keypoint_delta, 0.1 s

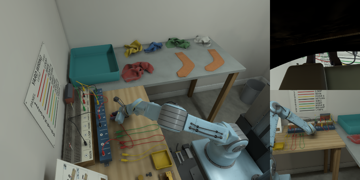R -131 851 668, -80 57 18, -22 0 -98, 27. Base. Camera 865, 0 69 72, 100 0 0

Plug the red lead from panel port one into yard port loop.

R500500500494500475506500525 B500500500
